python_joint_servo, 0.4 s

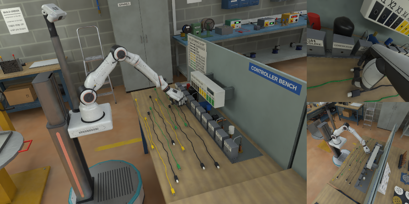R joints -16 45 97 110 -24 -56, 752 143 11, 9 15 -99, 86 -50 0, 10, tips 24 44 155, 25 89 157, 9 61 106, -14 57 94, -30 56 85. Torso joints 546. Base. Camera 282 -1368 912, 15 87 -47, 97 -22 -11
arm.servo_j([-0.276, 0.778, 1.688, 1.922, -0.413, -0.973])
arm.gripper.move(0.010)
arm.move_thumb(0.024, 0.044, 0.155)
arm.move_index(0.025, 0.089, 0.157)
arm.move_middle(0.009, 0.061, 0.106)
arm.move_ring(-0.014, 0.057, 0.094)
arm.move_little(-0.030, 0.056, 0.085)
torso.move(0.546)
base.move(0.000, 0.000, 0.000)

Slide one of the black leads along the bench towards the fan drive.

arm.servo_j([-0.276, 0.797, 1.685, 1.875, -0.410, -0.924])
arm.gripper.move(0.011)
arm.move_ring(-0.014, 0.058, 0.094)
arm.move_little(-0.030, 0.056, 0.084)
